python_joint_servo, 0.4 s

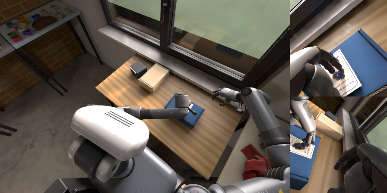R joints 69 58 -70 81 121 -51 -52, 647 -144 926, 3 12 -99, 28 95 12, 40, tips 17 19 123, 26 75 124, 6 75 125, -15 75 121. L joints 25 13 -47 102 6 -94 57, 514 1 830, -19 0 -98, -98 -5 19, 65, tips 17 -7 124, 27 -87 124, 6 -90 124, -16 -87 121. Torso joints 651. Base. Camera 86 -89 1672, 36 38 -85, 63 -77 -7
right.servo_j([1.202, 1.013, -1.224, 1.411, 2.107, -0.885, -0.900])
right.gripper.move(0.040)
right.move_thumb(0.017, 0.019, 0.123)
right.move_index(0.026, 0.075, 0.124)
right.move_middle(0.006, 0.075, 0.125)
right.move_ring(-0.015, 0.075, 0.121)
left.servo_j([0.441, 0.230, -0.819, 1.779, 0.101, -1.635, 1.002])
left.gripper.move(0.065)
left.move_thumb(0.017, -0.007, 0.124)
left.move_index(0.027, -0.087, 0.124)
left.move_middle(0.006, -0.090, 0.124)
left.move_ring(-0.016, -0.087, 0.121)
torso.move(0.651)
base.move(0.000, 0.000, 0.000)

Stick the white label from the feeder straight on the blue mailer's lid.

right.servo_j([1.203, 1.011, -1.224, 1.409, 2.106, -0.886, -0.900])
right.move_thumb(0.017, 0.018, 0.123)
right.move_index(0.026, 0.075, 0.125)
right.move_middle(0.006, 0.075, 0.124)
left.servo_j([0.402, 0.257, -0.850, 1.829, 0.043, -1.599, 1.021])
left.gripper.move(0.074)
left.move_thumb(0.017, -0.006, 0.123)
left.move_index(0.028, -0.098, 0.123)
left.move_middle(0.006, -0.093, 0.124)
left.move_ring(-0.016, -0.088, 0.121)
